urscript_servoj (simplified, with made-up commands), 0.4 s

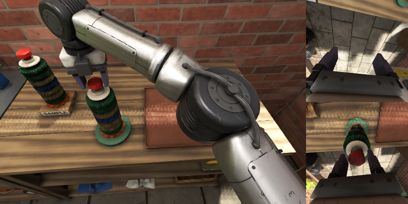R joints 104 -14 -82 43 96 -103 -127, 573 143 283, 0 0 -100, 11 -99 0, 53. L joints 137 78 -100 120 118 -116 48, 330 400 346, 0 0 -100, 0 -100 0, 94. Torso joints 232. Camera 237 -5 577, 64 -4 -77, -6 -100 0
right: servoj([1.8124, -0.2488, -1.4251, 0.7545, 1.6724, -1.8016, -2.2222])
right: rq_move(110)
left: servoj([2.3978, 1.3624, -1.7489, 2.0996, 2.0665, -2.0177, 0.8364])
left: rq_move(0)
set_torso([0.232])

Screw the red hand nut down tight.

right: servoj([1.8119, -0.2498, -1.4242, 0.7537, 1.6717, -1.8018, -2.2831])
right: rq_move(219)
